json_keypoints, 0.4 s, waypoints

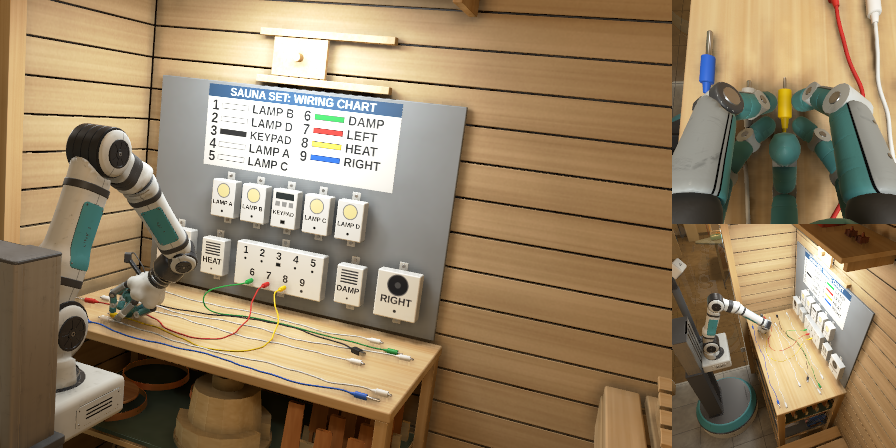R 484 164 18, 0 67 -74, 59 -60 -54, 25, tips 0 -24 147, 24 -8 147, 9 13 147, 13 -17 93, -16 -5 147. Base. Camera -893 -927 609, 92 35 -17, 37 -92 11
{"arm": {"points": [483.7, 83.4, 106.9, 470.4, 177.2, 29.8, 496.7, 150.2, 5.5], "thumb": [0.0, -24.1, 146.7], "index": [23.9, -8.0, 147.0], "middle": [9.3, 13.3, 146.9], "ring": [12.6, -16.7, 93.5], "little": [-15.7, -5.1, 146.8]}, "base": [0.0, 0.0, 0.000]}

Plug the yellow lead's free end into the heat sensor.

{"arm": {"points": [483.5, 83.5, 107.0, 472.4, 175.2, 28.1, 494.7, 152.3, 7.5], "thumb": [0.0, -25.0, 147.5], "index": [24.1, -7.8, 147.3], "middle": [3.0, 4.3, 144.4], "ring": [12.6, -16.6, 93.8], "little": [-5.7, -1.9, 144.3]}, "base": [0.2, 0.0, 0.000]}
